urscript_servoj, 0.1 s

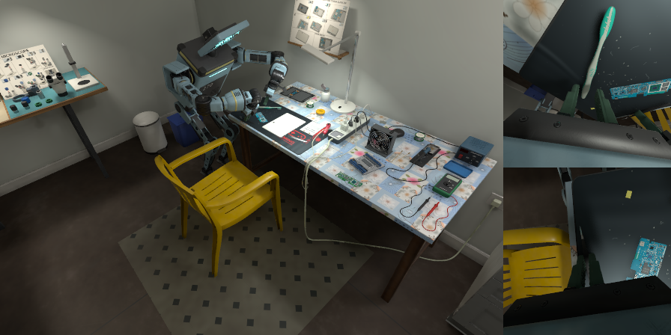R joints 118 19 -87 82 105 -100 66, 490 -75 23, -41 1 -91, 3 100 0, 8. L joints 120 33 -84 93 108 -94 -93, 492 128 55, -35 -17 -92, 45 -89 0, 30. Torso joints 273. Base. Camera 1619 -1244 1035, -52 54 -66, 76 65 -6
servoj([2.0618, 0.3395, -1.5262, 1.4299, 1.8406, -1.7440, 1.1505]) # right
rq_move(235) # right
servoj([2.0924, 0.5844, -1.4738, 1.6155, 1.8934, -1.6486, -1.6190]) # left
rq_move(185) # left
set_torso([0.273])
set_base([0.000, 0.000, 0.0000])

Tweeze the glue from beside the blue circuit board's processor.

servoj([2.1086, 0.3370, -1.5140, 1.4485, 1.8366, -1.7447, 1.2954]) # right
rq_move(255) # right
servoj([2.1167, 0.6215, -1.4481, 1.7515, 1.8558, -1.6235, -1.6025]) # left
rq_move(231) # left
set_base([0.000, 0.000, -0.0001])
